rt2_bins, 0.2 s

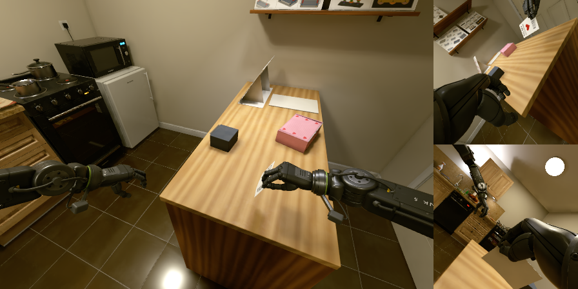R 439 -169 1034, 29 59 -76, 33 68 65, 0, tips 12 38 103, 19 44 105, 5 45 104, -8 36 47, -18 35 43. L 480 220 995, 13 -16 -98, -62 76 -21, 35, tips 13 -16 105, 20 -63 105, 5 -64 105, -8 -34 56, -18 -33 50. Base. Head -4 39. Camera 137 -6 1437, 77 -5 -63, -7 -100 0

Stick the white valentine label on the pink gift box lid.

0 128 128 128 128 128 128 253 128 128 128 128 128 128 128 128 128 128 128 128 128 128 128 128 128 128 128 128 128 143 128 128 128 128 128 128 128 128 128 128 128 128 128 128 128 109 79 136 128 128
